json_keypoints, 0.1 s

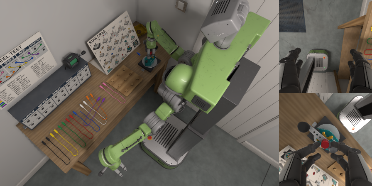R 476 -205 127, 0 0 -100, -72 69 0, 28, tips 18 -22 147, 18 22 146, -18 22 146, -18 -22 147. L 151 567 152, 1 -1 -100, 100 0 1, 126, tips 18 74 147, 18 -74 147, -18 -74 147, -18 74 147. Base. Camera -26 639 1309, 26 -39 -88, -79 -62 4
{"right": {"points": [476.0, -205.6, 247.1, 493.0, -221.8, 127.0, 458.5, -188.8, 127.1], "thumb": [18.0, -21.7, 146.7], "index": [18.4, 22.0, 146.4], "middle": [-18.4, 21.7, 146.4], "ring": [-18.4, -21.5, 146.7]}, "left": {"points": [149.7, 567.5, 271.8, 223.6, 566.9, 152.4, 77.5, 566.7, 151.3], "thumb": [18.4, 74.0, 146.6], "index": [18.4, -74.1, 146.5], "middle": [-18.4, -74.1, 146.5], "ring": [-18.4, 74.1, 146.5]}, "base": [0.0, 0.0, 0.000]}

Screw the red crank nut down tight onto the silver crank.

{"right": {"points": [467.8, -201.5, 246.7, 491.3, -206.3, 126.7, 445.2, -195.4, 126.6], "thumb": [17.9, -22.0, 146.0], "index": [18.4, 21.7, 146.3], "middle": [-18.4, 21.1, 146.8], "ring": [-18.4, -21.2, 146.8]}, "left": {"points": [149.6, 567.4, 271.9, 223.6, 566.8, 152.5, 77.5, 566.5, 151.3]}}
